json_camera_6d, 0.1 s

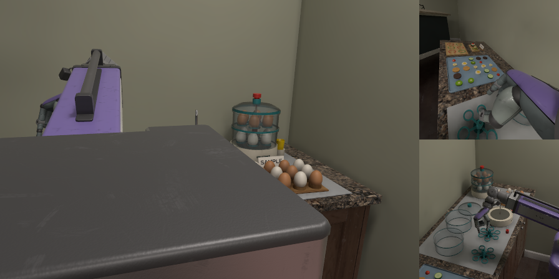R -427 -9 819, -23 96 -13, -88 -15 45, 17, tips 15 22 121, 15 73 123, 6 36 87, -8 31 78, -18 32 71. Base. Camera 440, 3 -96 -27
{"arm": {"position": [-0.427, -0.009, 0.819], "rotation": [-0.412, -0.216, -0.885, -0.881, -0.153, 0.448], "gripper": 0.017, "thumb": [0.015, 0.022, 0.121], "index": [0.015, 0.073, 0.123], "middle": [0.006, 0.036, 0.087], "ring": [-0.008, 0.031, 0.078], "little": [-0.018, 0.032, 0.071]}, "base": [0.000, 0.000, 0.000]}

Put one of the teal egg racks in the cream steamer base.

{"arm": {"position": [-0.427, 0.006, 0.823], "rotation": [-0.412, -0.216, -0.885, -0.881, -0.153, 0.448], "gripper": 0.017, "thumb": [0.015, 0.022, 0.121], "index": [0.014, 0.073, 0.123], "middle": [0.006, 0.036, 0.087], "ring": [-0.009, 0.032, 0.078], "little": [-0.018, 0.032, 0.071]}, "base": [0.000, 0.000, 0.000]}
